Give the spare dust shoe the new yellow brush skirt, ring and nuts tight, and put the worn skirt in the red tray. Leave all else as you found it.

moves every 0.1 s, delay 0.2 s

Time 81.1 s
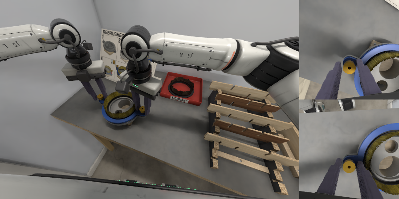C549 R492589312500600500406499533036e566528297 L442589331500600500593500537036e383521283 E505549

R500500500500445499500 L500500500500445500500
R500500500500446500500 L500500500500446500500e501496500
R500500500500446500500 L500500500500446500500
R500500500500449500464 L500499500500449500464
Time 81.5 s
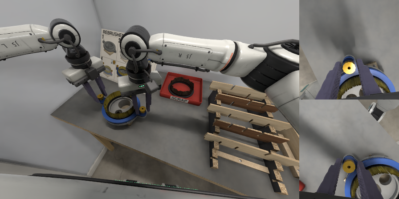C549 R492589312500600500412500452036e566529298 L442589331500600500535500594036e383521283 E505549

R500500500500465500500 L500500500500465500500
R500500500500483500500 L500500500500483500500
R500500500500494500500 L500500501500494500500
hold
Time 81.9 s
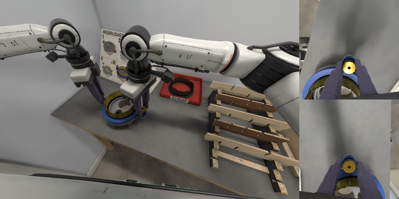C549 R492589312500600500449500414026e566530298 L442589331500600500481500598027e383520283 E505549

hold
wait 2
R500500500500523500500 L500500501500523500500e501497500
R500500500500546500500 L500500501500546500500
R500500500500554500500 L500500500500554500500
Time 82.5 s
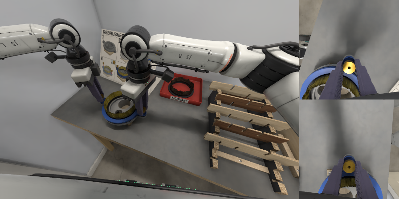C549 R492589312500600500446500416025e566530298 L442589331500600500485500599027e383520283 E505549

R500500500500555500500 L500500500500555500500
R500500500500554500500 L500500500500555500500
R500500500500554500500 L500500500500555500500e501500501
R500500500500555500500 L500500500500555500500
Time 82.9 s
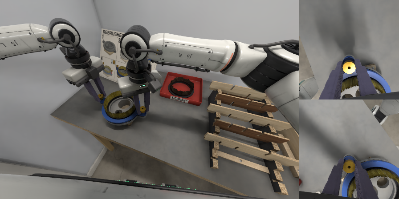C549 R492589312500600500402500482025e566529297 L442589331500600500562500579027e383522283 E505549

R500500500500555500500 L500500500500554500500
R500500500500554500500 L500500500500554500500
R500500500500554500500 L500500500500555500500
R500500500500555500500 L500500500500555500500e499499499
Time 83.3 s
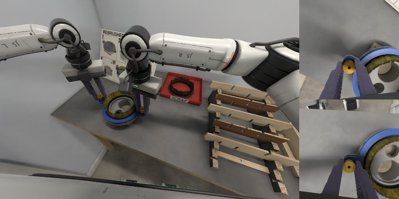C549 R492589312500600500421500561025e566527297 L442589331500600500600500507027e383522284 E505549

R500500500500555500500e501492499 L499500500500554500500
R500500500500555500500 L499500500500554500500
R500500500500554500500 L499500500500555500500
R500500500500554500500 L499500500500555500500
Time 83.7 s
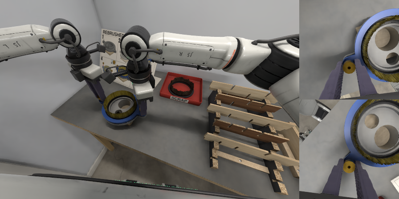C549 R492589312500600500503500600025e566525297 L442589331500600500564500424027e383523284 E505549

R500500500500555500500 L499500500500554500500
R500500500500555500500 L499500500500554500500e499500499
R500500500500554500500 L499500500500555500500
R500500500500554500500 L499500501500555500500
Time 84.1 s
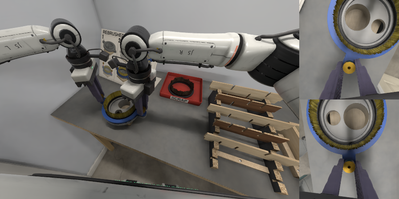C549 R492589312500600500569500573025e566523297 L442589330500600500497500400027e383524284 E505549

R500500500500555500500 L499500501500554500500
R500500500500555500500 L499500501500554500500
R500500500500554500500 L499500501500554500500e499499499
R500500500500554500500 L499500501500554500500
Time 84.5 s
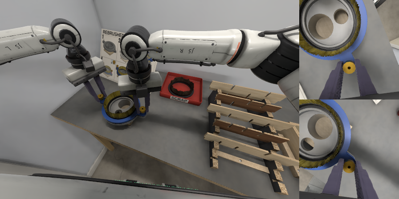C549 R492589312500600500600500498025e566521297 L442589330500600500424500435027e383526284 E505549

R500500500500555500500 L499500501500555500500
R500500500500555500500 L499500501500555500500
R500500500500551500511 L500500501500551500510
R500500500500535500500 L500500501500535500509
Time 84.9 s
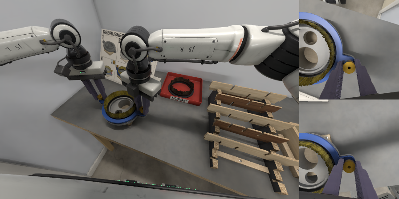C549 R492589312500600500566500424025e566518296 L442589330500600500401500514027e383526284 E505549

R500500500500517500500 L500500501500517500500
R500500500500506500500 L500500500500506500500
hold
hold
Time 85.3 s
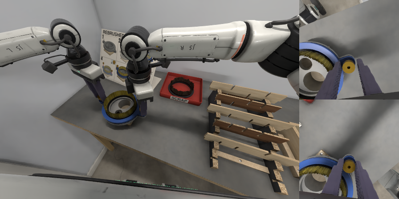C549 R492589312500600500527500404036e566517296 L442589331500600500416500555036e383527284 E505549

hold
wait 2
R500500500500477500500 L500500500500477500500e501495500
R500500500500454500500 L500500500500454500500
R500500500500446500500 L500500500500446500500
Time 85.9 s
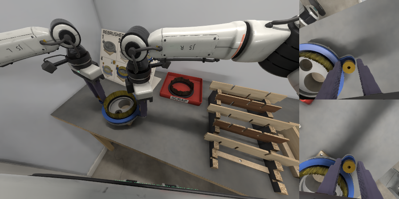C549 R492589312500600500531500405036e566517296 L442589331500600500414500551036e383526284 E505549

R500500500500446500500 L500500500500445499500
R500500500500446500500 L500500500500445499500
R500500500500445500500 L500500500500446500500e501495500
R500500500500445500500 L500500500500446500500
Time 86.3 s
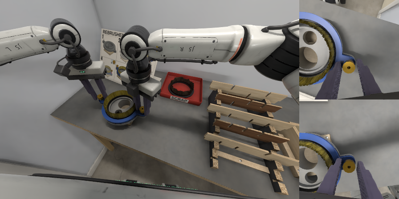C549 R492589312500600500590500457036e566520296 L442589331500600500404500472036e383526284 E505549

R500500500500446500500 L501500500500446500500
R500500500500446500500 L500500500500445500500
R500500500500445500500 L500500500500445500500
R500500500500445500500 L500500500500446499500e500495499
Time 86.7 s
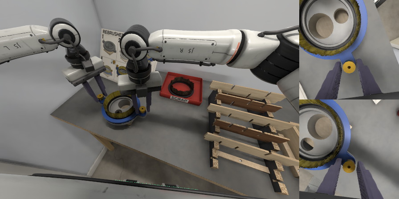C549 R492589312500600500588500548036e566523297 L442589331500600500466500406036e383524284 E505549

R500500500500446500500 L500500500500446499500
R500500500500446500500 L499500500500445500500
R500501500500445500500 L500500500500445500500
R500500500500445500500 L500500500500446500500
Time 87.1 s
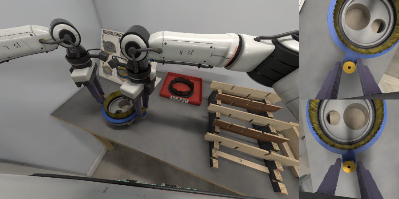C549 R492589312500600500533500594036e566525297 L442589331500600500538500407036e383524284 E505549

R500500500500446500500 L500500500500446500500e501496500
R500500500500446500500 L500500500500446500500
R500500500500446500500 L500500500500446500500
R500500500500446500500 L500500500500445500500
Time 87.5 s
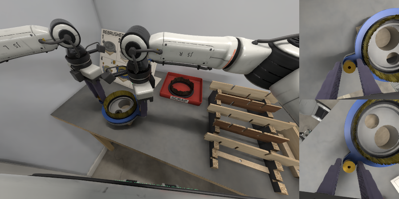C549 R492589312500600500452500588036e566527297 L442589331500600500594500466036e383522283 E505549

R500500500500445500500 L500500500500445500500e501495500
R500500500500445500500 L500500500500446500500
R500500500500446499500 L500500500500446500500
R500500500500446499500 L500500500500445500500
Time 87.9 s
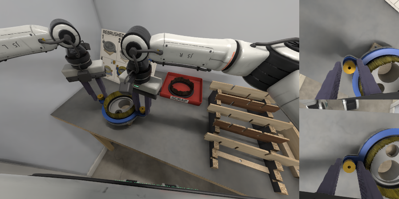C549 R492589312499600500403499523036e566528297 L442589331500600500588500547036e383521283 E505549

R500500500500445500500 L500500500500445500500
R500500500500445500500 L500500500500446500500e502494500
R500500500500449500464 L500500500499449500464
R500500500500465500500 L500499500499465500500
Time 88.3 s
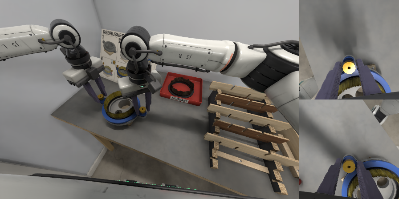C549 R492589312500600500418500443036e566530298 L442589331500600500525499597036e383520283 E505549

R500500500500483500500 L500500500500483500500
R500500500500494500500 L500500500500494500500
hold
hold
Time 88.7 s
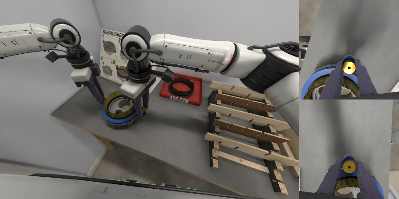C549 R492589312500600500450500413025e566530298 L442589331500600500480500598027e383520283 E505549

hold
hold
R500500500500523500500 L500500501500523500500
R500500500500547500500 L500500501500546500500
R500500500500554500500 L500500501501554500500
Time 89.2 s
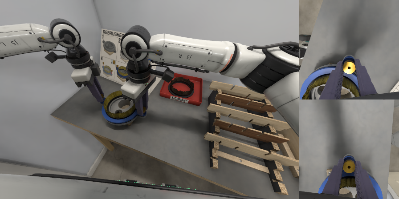C549 R492589312500600500439500421025e566530298 L442589331500600500494500600026e383520283 E505549

R500500500500554500500 L500500500500555500500e500500500
R500500500500555500500 L500500500500555500500
R500500500500555500500 L500500500500555500500
R500500500500554500500 L500500500500554500500
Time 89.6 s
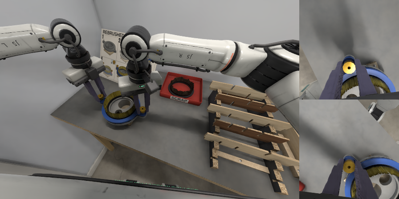C549 R492589312500600500400500493025e566529297 L442589331500600500570500572026e383521283 E505549

R500500500500554500500 L500500500500554500500
R500500500500555500500 L500500500500555500500e498502499
R500500500500555500500 L500500500500555500500
R500500500500554500500 L500500500500554500500
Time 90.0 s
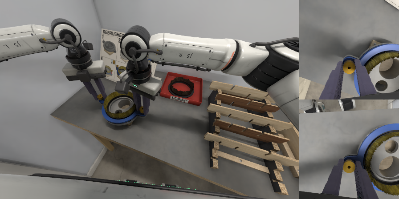C549 R492589312500600500428500569025e566528297 L442589331500600500600500496026e383523284 E505549

R500500500500554500500 L499500500500554499500e499502499
R500500500500555500500 L499500500500555499500
R500500500500555500500e501493499 L499500500500555500500
R500500500500554500500 L499500500500554500500
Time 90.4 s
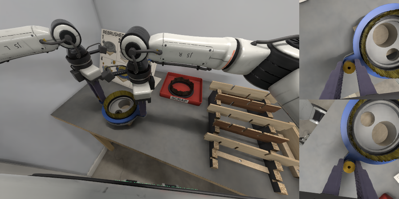C549 R492589312500600500502500600025e566526297 L442589331500600500564500423026e383524284 E505549

R500500500500554500500 L499500500500554500500e500500500
R500500500500555500500 L499500500500554500500
R500500500500555500500 L499500500500555500500
R500500500500554500500 L499500501500555500500
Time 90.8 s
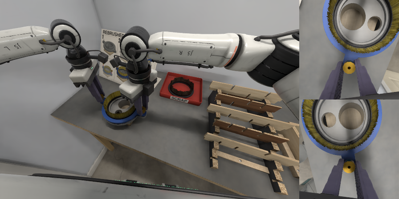C549 R492589312500600500576500565025e566524297 L442589330500600500486500401026e383524284 E505549

R500500500500554500500 L499500501500554500500e500500500
R500500500500555500500 L499500501500554500500
R500500500500555500500 L499500501501555501500
R500500500500554500500 L499500501501555500500
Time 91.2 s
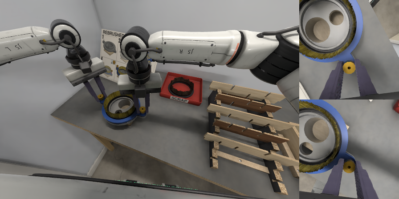C549 R492589312500600500597500477025e566521297 L442589330500600500412500453026e383525284 E505549

R500500500500554500500 L499500501500554500500
R500500500500555500500 L499500501500554500500e500499500
R500500500500552500511 L500500501501551500510
R500500500500535500500 L500500501501535500500
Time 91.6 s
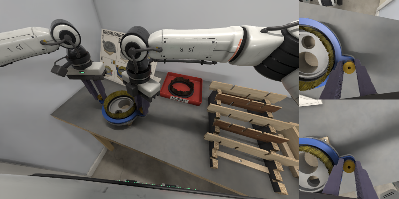C549 R492590312500600500549500413025e566519296 L442590330500600500406500533026e383526284 E505549

R500500500500517500500 L500500501500517500500
R499500500500506500500 L500500501500506500500
hold
R500500500 L500500500500500500500
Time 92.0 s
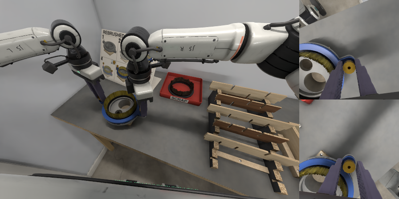C549 R492590312500600500526500403036e566518296 L442590331500600500417500555036e383527284 E505549

hold
hold
hold
R500500500500477500500 L500500500500477500500
R500500500500454500500 L500500500500454500500
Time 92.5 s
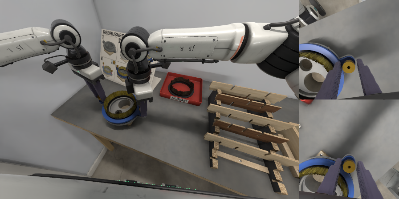C549 R492590312500600500531500405036e566518296 L442590331500600500414500551036e383527284 E505549

R500500500500446500500 L500501500500446500500e500495499
R500500500500446500500 L500501500500445500500
R500500500500446500500 L500499500500445500500
R500500500500445500500 L500500500500446500500
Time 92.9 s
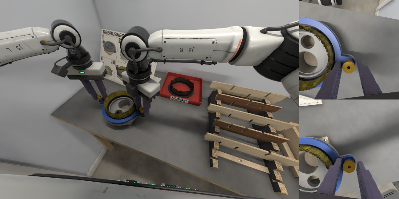C549 R492589312500600500590500457036e566520296 L442589331500600500404500472036e383525284 E505549

R500500500500445500500 L500500500500446500500
R500500500500446500500 L500500500500446500500
R500500500500446500500 L500500500500445499500e500496499
R500500500500445501500 L500500500500445499500
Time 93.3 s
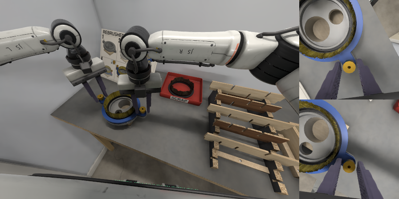C549 R492589312500600500596500529036e566523297 L442589331500600500447500415036e383525284 E505549

R500500500500445501500 L500499500500446500500
R500500500500446500500 L500500500500446500500
R500500500500446500500 L500501500500445500500e500495499
R500500500500445500500 L500500500500445500500
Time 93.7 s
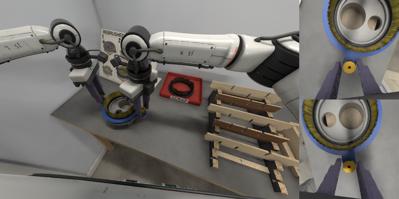C549 R492589312500600500543500590036e566525297 L442589331500600500527500404036e383524284 E505549

R500500500500445500500 L500499500500446500500
R500500500500446500500 L500500500500446500500
R500500500500446500500 L500500500500446500500
R500501500500446500500 L500500500500446500500
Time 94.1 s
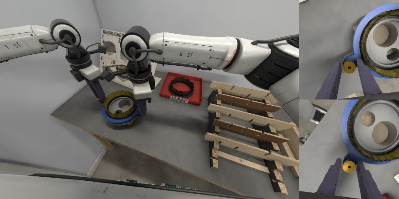C549 R492589312500600500462500592036e566527297 L442589331500600500590500456036e383523284 E505549

R500500500500446500500 L500500500500445500500e500496499
R500500500500445500500 L500500500500445500500
R500500500500445500500 L500500500500446500500
R500500500500446500500 L500500500500446500500
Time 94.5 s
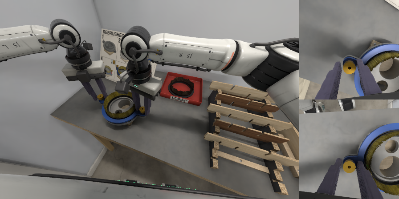C549 R492589312500600500403500523036e566528297 L442589331500600500588500547036e383522283 E505549

R500500500500446500500 L500500500500445500500e501495500
R500500500500445500500 L500500500500445500500
R500500500500445500500 L500500500500446500500
R500500500500449500464 L500500500500449500463
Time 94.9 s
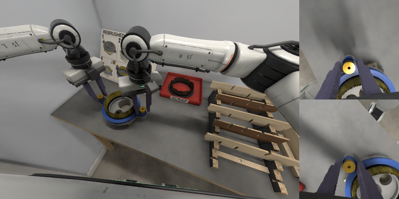C549 R492590312500600500418500443036e566530298 L442590331500600500525500597036e383521283 E505549

R500500500500465500500 L500500500500465500500
R500500500501483500500 L500500500499483500500
R500500500501494500500 L500500500499494500500
hold
